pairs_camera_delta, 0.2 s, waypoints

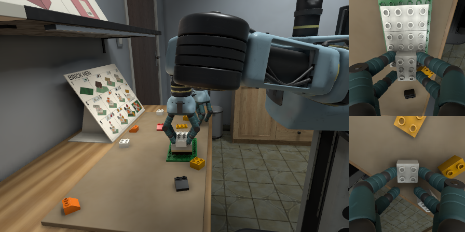R 115 12 960, 4 95 32, -54 -25 80, 28, tips 19 -21 132, 19 23 131, -19 19 131, -19 -20 131. L 22 65 659, 2 95 32, 99 2 -12, 28, tips 18 20 130, 19 -24 131, -19 -22 131, -19 22 130. Base. Camera 1157, -4 -95 -32

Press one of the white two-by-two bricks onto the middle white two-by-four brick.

R: position x=-2 y=-15 z=-8 rotation rx=+0.0 ry=-0.2 rz=-0.1 grip=-16 thumb thumb_x=+0 thumb_y=+16 thumb_z=-8 index index_x=+0 index_y=-26 index_z=-12 middle middle_x=+0 middle_y=-22 middle_z=-12 ring ring_x=+0 ring_y=+21 ring_z=-11 | L: position x=-2 y=-14 z=-5 rotation rx=+0.0 ry=-0.2 rz=-0.2 grip=+9 thumb thumb_x=+0 thumb_y=+6 thumb_z=+0 index index_x=+0 index_y=-6 index_z=+0 middle middle_x=+0 middle_y=-7 middle_z=+0 ring ring_x=+0 ring_y=+6 ring_z=+0 | base forward=+0 left=+0 turn_left=+0.0
